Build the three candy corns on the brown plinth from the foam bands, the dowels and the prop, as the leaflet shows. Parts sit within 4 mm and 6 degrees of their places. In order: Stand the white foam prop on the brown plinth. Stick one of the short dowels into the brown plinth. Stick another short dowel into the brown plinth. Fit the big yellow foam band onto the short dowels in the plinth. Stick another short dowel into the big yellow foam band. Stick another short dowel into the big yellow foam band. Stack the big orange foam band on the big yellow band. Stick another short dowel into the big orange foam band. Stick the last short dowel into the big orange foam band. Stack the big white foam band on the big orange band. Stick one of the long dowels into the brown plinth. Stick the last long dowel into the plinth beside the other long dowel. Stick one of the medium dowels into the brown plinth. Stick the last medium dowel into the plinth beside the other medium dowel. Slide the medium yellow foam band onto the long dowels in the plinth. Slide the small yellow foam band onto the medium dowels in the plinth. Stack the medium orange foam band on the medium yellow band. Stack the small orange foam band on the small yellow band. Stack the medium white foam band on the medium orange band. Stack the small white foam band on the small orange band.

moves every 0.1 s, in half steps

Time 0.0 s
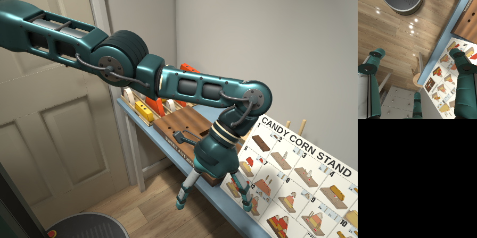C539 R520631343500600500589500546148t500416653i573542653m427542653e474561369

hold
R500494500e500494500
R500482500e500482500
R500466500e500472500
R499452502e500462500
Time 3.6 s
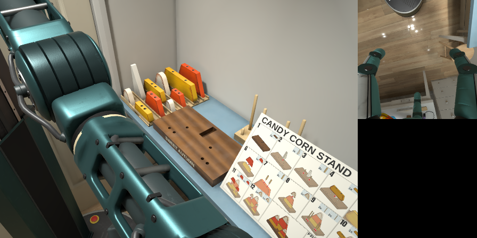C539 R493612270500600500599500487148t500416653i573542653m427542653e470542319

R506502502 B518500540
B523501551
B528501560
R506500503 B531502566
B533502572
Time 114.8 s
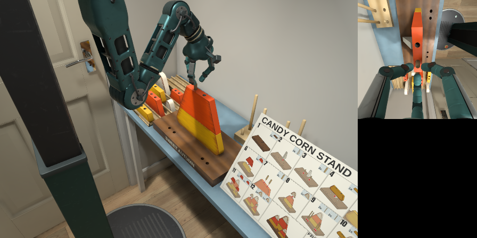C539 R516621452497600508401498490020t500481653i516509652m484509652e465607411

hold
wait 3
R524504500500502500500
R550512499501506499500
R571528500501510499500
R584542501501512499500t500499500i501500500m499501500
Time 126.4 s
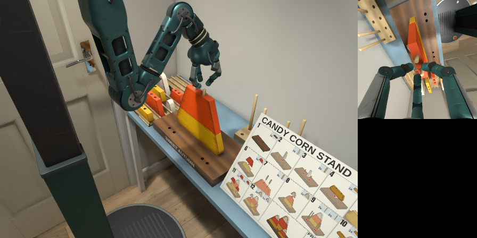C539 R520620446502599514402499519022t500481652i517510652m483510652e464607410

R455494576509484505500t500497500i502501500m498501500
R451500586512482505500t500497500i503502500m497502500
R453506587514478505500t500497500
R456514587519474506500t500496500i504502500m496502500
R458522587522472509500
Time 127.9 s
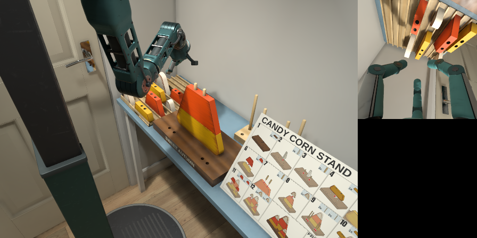C539 R488641518465582545414490451052t500465652i530517652m470517652e467605424

R466528591511486502500
R466528588511486502500
R465526585510486501500
R468522579507488501500
R476518562507492501500
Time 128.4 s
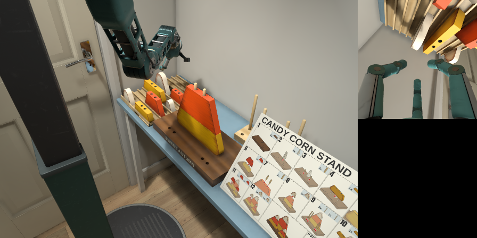C539 R478648541456578546422492438052t500465652i530517652m470517652e470599441

R486514539
R495508517503498500500
hold
R503498500
hold
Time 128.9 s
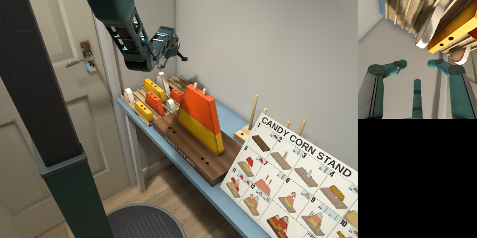C539 R476650547455576546423493436052t500465652i530517652m470517652e470597445

hold
hold
R500506500
R500518500e500518500
R500532500e500536500
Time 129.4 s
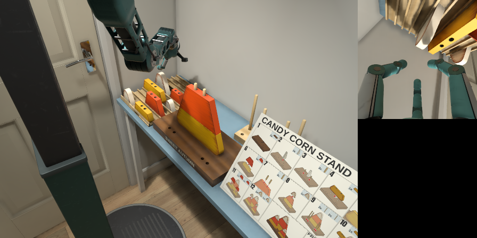C539 R476652547455576547423494437052t500465652i530517652m470517652e470598446

R501542499e499544499
R500538500e499542499
R500528500e499530499
hold
hold
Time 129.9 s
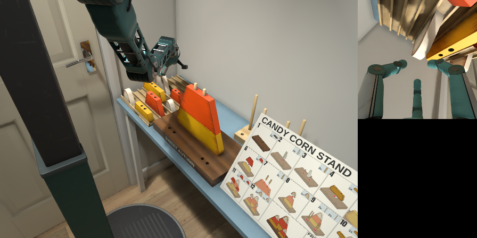C539 R476660547455576547423493437052t500465652i530517652m470517652e470607445

hold
hold
R500516500
R500532500500502500500
R500542500
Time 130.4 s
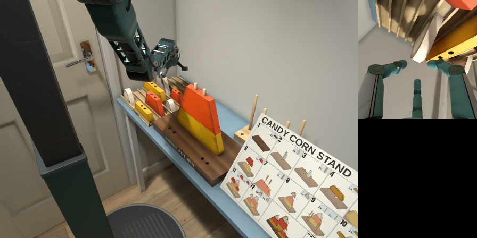C539 R476663547455576547423493437052t500465652i530517652m470517652e470607446

R500546500
R500546500
R500540500
R500532500
R500522500t500503500i498499500m502499500
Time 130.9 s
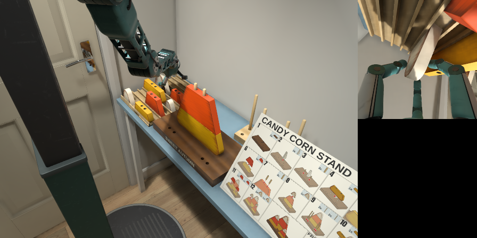C539 R476675547455576547422493437052t500465652i530517652m470517652e471604450

R501510501t500503499i496497499m504498499
R503504500t500502500i498499500m502499500
R503502500t500503500i495497499m505497499
Rt500508498i490494497m510494497
Rt500499500i501501500m499501500
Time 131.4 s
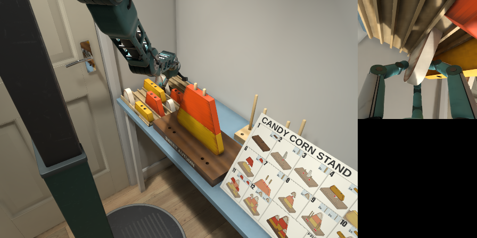C539 R476676547456576547422493437039t500471652i524514651m476514651e472603451

Rt500500501i501500501m499500501
Rt500497501i503502502m501500502
Ri502501501m507496501
Rt500503499i496498499m503498499
Rt500510498i489494496m508495496
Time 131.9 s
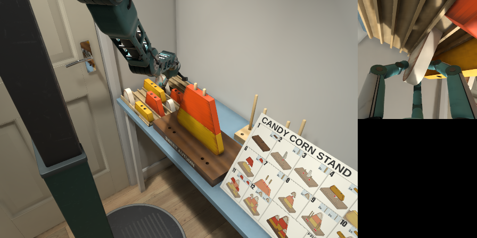C539 R476676547456576547422494437038t500470652i525514652m480512652e472603451

Rt500504500i496498500m503498500
Rt500498501i498499501m498501501
Ri498499501
R500500500t500498500i497498500
Rt500505499i497498499m505497499
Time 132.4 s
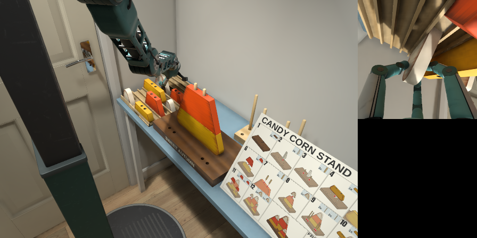C539 R476676547456576547422494437034t500470653i519511652m479512652e472603451

Rt500510497i491495496m512493496
Rt500515495i486492492m517490492
R500496500i486492492
R500486500t500516494i488493494
R499476499t500515494i490494495m509494495
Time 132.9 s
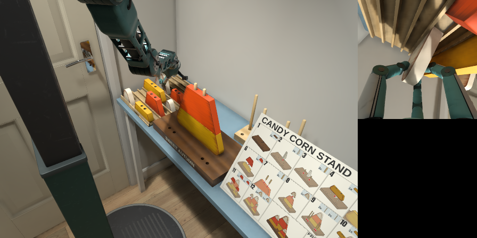C539 R476674547456576547422494437023t500472652i515508650m487508650e472604450

R499472499
R499476499i491494495
R500486500i492494496m508494496
Ri492493496m508494496
Ri492493496m508494496
Rt500516494i492493496m508493496
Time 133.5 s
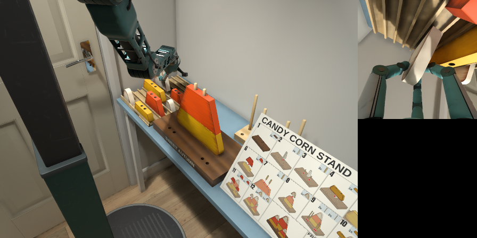C539 R476670547456576547422494437023t500472653i514508650m487508650e471605448

R501496499i493492495m508493495
R501478496i493492495m507493495
R498456490i493492495m507493495
R496432480i494492496m507493496
R496418469i494491496m507492496
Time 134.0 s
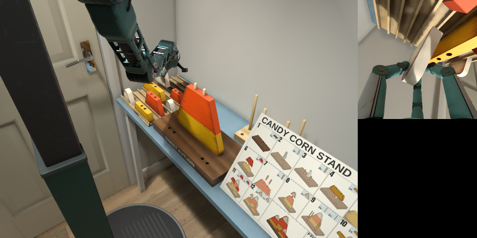C539 R476661545456576547422494437023t500472653i514508650m487508650e470608443

R495422455i494491496m506492496
R493440445i494491496m506492496
R494476451i495491496m506492496
R496504466i495491496m506492496
R498510485i495490496m506492496
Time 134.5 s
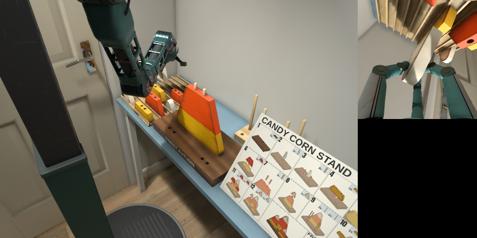C539 R474649533456576547422494437023t500472653i514508650m487508650e467613432

R500504497i495490496m506492496
Ri495490496m505492496
Ri496490496m505492496
Rt500517493i496490496m505492496 B499500500
Ri496490496m505492496 B491500500
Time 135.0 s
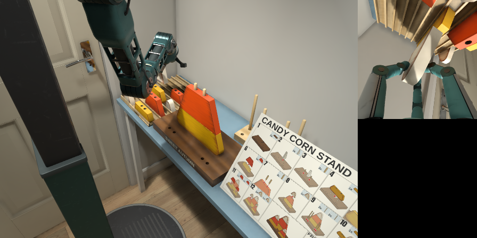C539 R474650532456576547422494437023t500472653i514508650m487508650e467613431

Ri496490496m504491496 B479500500
Ri496490496m504491496 B473500500
Ri496490497m504491497 B477500500
Ri497490497m504491497
Ri496490497m504491497
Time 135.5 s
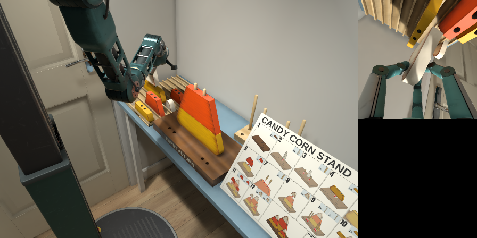C539 R464649526456576547422494437023t500472652i514508650m487508650e458613426

Ri496490496m504491496
Ri496490496m503491496
R499500499i496490496m503491497
Ri496490497m503491497
Ri497490497m503491497
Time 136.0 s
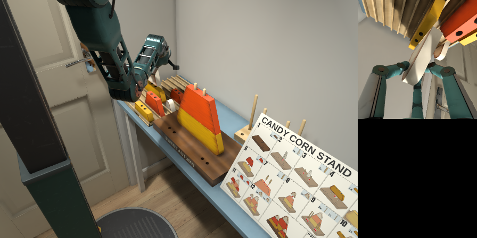C539 R466650527456576547422493437023t500472652i514508650m486508650e459613426

Ri497490497m503490497
Ri496490497m503490498
Ri496490497m502490498
R503496494i496490497m502490497
R508484477i496490496m503490496
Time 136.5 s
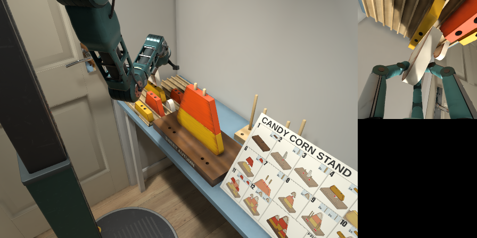C539 R466650527456576547422493437023t500472652i514508651m486508651e459613426

R520472461501500499500i496490496m502490497
R536462443i496490496m502490497
R547456431503500500500i496490497m502490497
R551450427i497490497m502490497
R552448428501498499500i496490496m502490497
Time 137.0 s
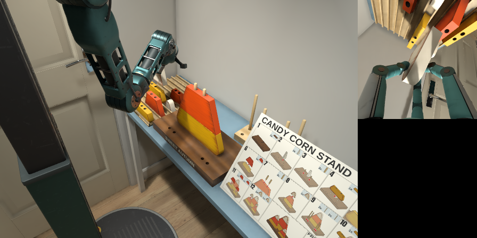C539 R476639511456576549422495438023t500472652i514508651m486508650e459616416

R554446430503498497500i496490496m502490497
R555446431i496490496m502490497
R555446434500500497500i497490497m502490497
R558442437i497490497m502490497
R560442438i496490497m502490497
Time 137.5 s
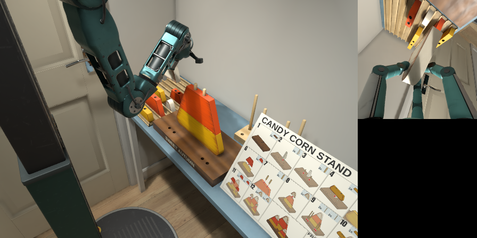C539 R491624493458576550422498437023t500472652i514508651m486508650e463616413

R560442435500500497500i496490496m502490497
R558442434i496490496m502490497
R557446432i496490496m502490497
R555452428500500497500i496490497m502490497
R552458423i496490497m502490497
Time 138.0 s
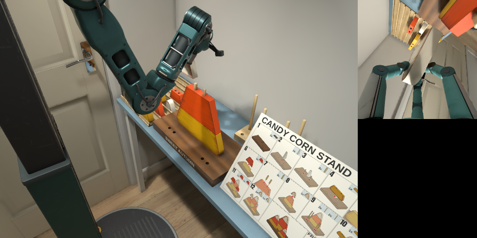C539 R507609474460577551422501438023t500472652i514508650m486508650e475613413

R546468415500502497500i496490497m502490497
R539478411i496490496m502490497
R530492408500502500500i496490496m502490497
R522502417501502499500i496490496m502490497
R513508439i496490496m502490497
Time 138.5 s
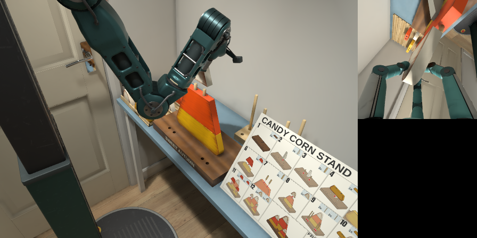C539 R516605450463577552420503440023t500472652i514508651m486508650e482612404

R507510463500500500500i496490496m502490497
R502508483i496490496m502490497
Ri496490496m502490497
Ri497490497m502490497
Ri497490497m502490497
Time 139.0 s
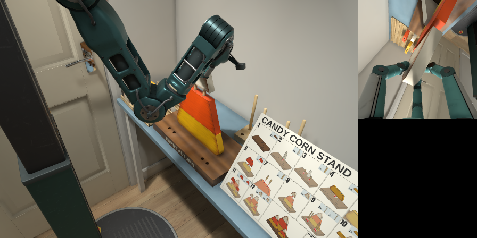C539 R517606445463577552420503440023t500472652i514508650m486508650e481612402

Ri496490497m502490497
Ri496490496m502490497
Ri496490496m502490497
Ri496490496m502490497
Ri496490497m502490497
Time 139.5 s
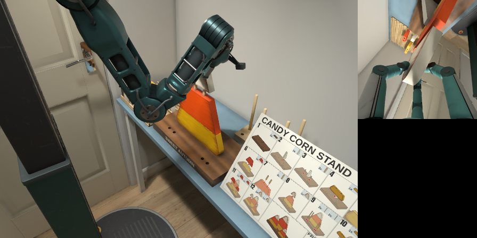C539 R517606445463577552420503440023t500472652i514508650m486508650e481612402

Ri496490497m502490497
Ri496490497m502490497
R501502501497500500500i496490496m502490497
R501504501496498502500i496490496m502490497
R501506501i496490496m502490497
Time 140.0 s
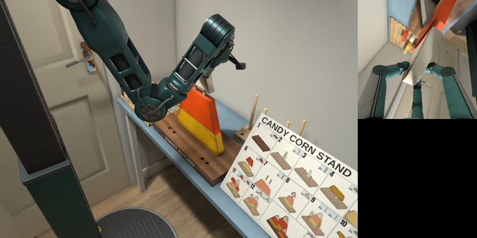C539 R517607445462577551421501439023t500472652i514508651m486508650e481612402

R500510500i496490496m502490497
R500512500i496490496m502490497
R501512499i496490496m502490497
Ri496490496m502490497
R500502500i497490497m502490497
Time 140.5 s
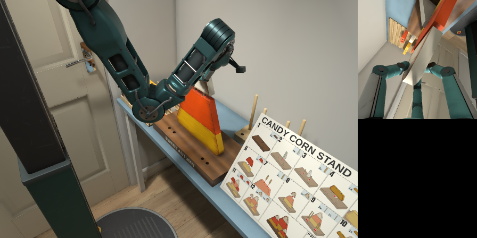C539 R517609445462577551421501439023t500472652i514508650m486508650e480612402

Ri497490497m502490497
Ri496490497m502490497
Ri496490496m502490497
R500504500i496490496m502490497
R501514499500502500500i496490496m502490497
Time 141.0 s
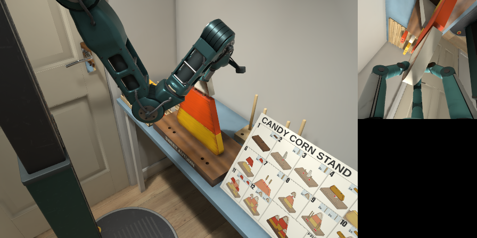C539 R517610445462578551421501439023t500472652i514508650m486508650e479613402

R501522499501502501500i496490497m502490497
R501522499501502501500i496490497m502490497
R501518499i496490496m502490497
Ri496490496m502490497
Ri496490496m502490497
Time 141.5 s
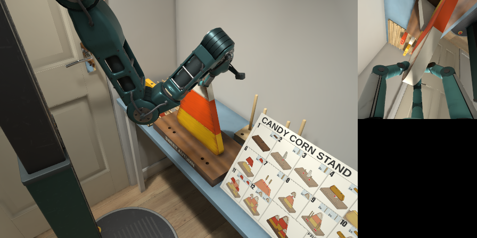C539 R518614445462577552420501440023t500472652i514508650m486508650e476614402

Ri497490496m502490497
Ri497490496m502490497
Ri497490497m502490497
Rt500511496i497494498m502495498
Rt500503499i499498500m500498500
Rt500499500i501500500m499500500
Rt500499500i501501500m499501500
Rt500499500i502501500m498501500
Rt500499499i503502500m497502500
Rt500496500i509505501m491505501
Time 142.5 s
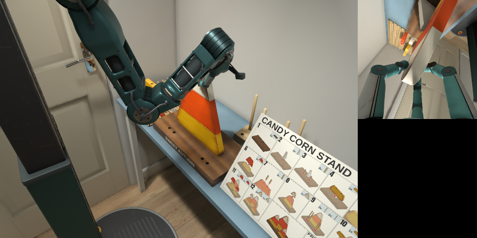C539 R518614445462577552420501440029t500469653i516509650m484509650e476614402

Rt500495499i512507501m489506501
Rt500498500i508505502m491505502
Rt500501500m495503501
R500494500t500504500
R501476501
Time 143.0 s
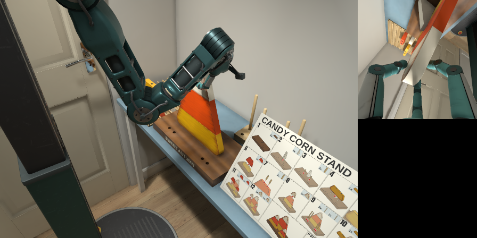C539 R518614445462577552420501440047t500466652i527515653m474515652e476614402

R503458503
R503448503
R501444501
R500452500
R499466499
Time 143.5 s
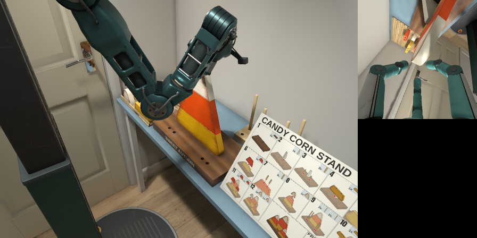C539 R518602445463577552420501440045t500469652i527515653m473515652e486610403

hold
R500496500
hold
hold
R521506495499506499500i498499500m501500500
R545512490497512500500t500504499i494497498m505497499
